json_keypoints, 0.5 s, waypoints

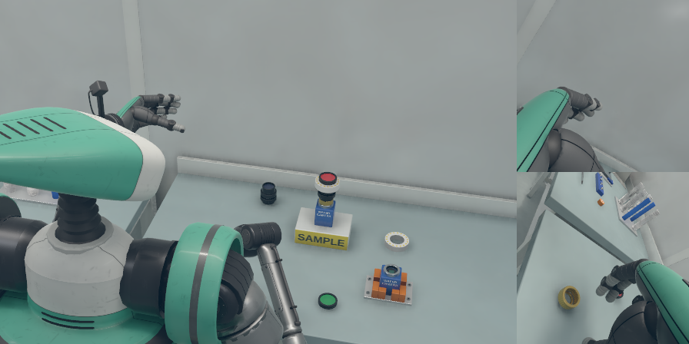R 358 -115 67, 24 9 -97, 32 93 17, 52, tips 15 14 124, 24 80 125, 6 81 125, -10 40 66, -21 39 60. L 482 -13 374, 38 -90 -20, -92 -38 -1, 96, tips 15 12 123, 21 -106 124, 4 -106 125, -13 -107 122, -28 -104 102. Base. Camera -754 -450 1126, 81 17 -57, 21 -98 1
{"right": {"points": [328.8, -126.8, 183.0, 346.0, -148.9, 60.9, 369.1, -81.9, 73.2], "thumb": [15.0, 13.6, 124.3], "index": [23.6, 80.3, 125.4], "middle": [6.1, 80.7, 125.3], "ring": [-9.7, 40.3, 66.3], "little": [-21.3, 38.9, 59.7]}, "left": {"points": [437.3, 95.0, 398.5, 428.8, -35.7, 373.9, 536.0, 8.7, 374.5], "thumb": [15.0, 12.0, 123.1], "index": [21.1, -105.6, 124.2], "middle": [4.0, -106.2, 125.3], "ring": [-12.6, -106.9, 121.5], "little": [-28.1, -104.4, 102.2]}, "base": [0.0, 0.0, 0.000]}

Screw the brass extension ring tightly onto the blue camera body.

{"right": {"points": [353.5, -75.3, 152.7, 343.1, -111.9, 33.3, 361.6, -42.6, 32.0], "thumb": [15.1, 13.7, 124.4], "index": [23.8, 79.8, 125.6], "middle": [6.0, 80.9, 125.4], "ring": [-9.7, 39.8, 65.6], "little": [-21.0, 38.8, 59.0]}, "left": {"points": [437.7, 95.2, 398.4, 429.1, -35.5, 373.8, 536.3, 8.8, 374.5]}, "base": [0.2, 0.0, -0.001]}
